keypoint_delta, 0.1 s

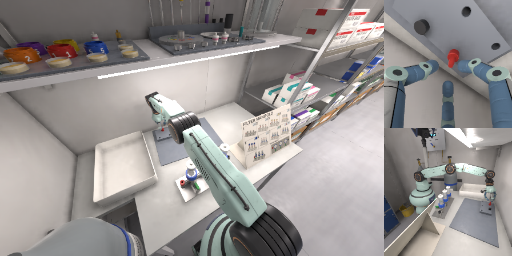R -224 631 696, -3 97 24, -82 11 -56, 33, tips 0 -24 146, 21 13 146, -21 12 146. Base. Camera 724, 0 69 72, 100 0 0

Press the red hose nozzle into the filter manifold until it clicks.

R499519500506500501497501499t500500500i500500500m501500500 B500500500
